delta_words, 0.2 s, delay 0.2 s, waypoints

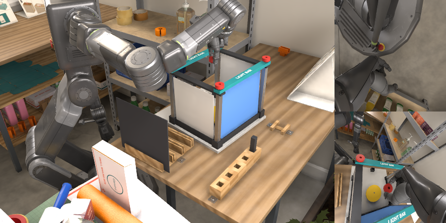R 135 528 1104, 0 100 0, -17 0 99, 13, tips 16 27 124, 16 65 125, 7 45 63, -10 43 56, -22 42 51. L -419 1240 1624, -10 68 73, -30 -72 63, 27, tips 15 -17 124, 15 -76 126, 7 -44 74, -10 -40 66, -21 -39 59. Base. Camera 1629, -3 56 83, 100 5 0

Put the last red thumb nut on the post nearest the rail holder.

R right 23 away 105 tipaway 0 close 13t501513496i502487496m500500500r500500500l500500500 L right 0 close 1t500500500i500501500m500500500r500500499l500500500 B500500500
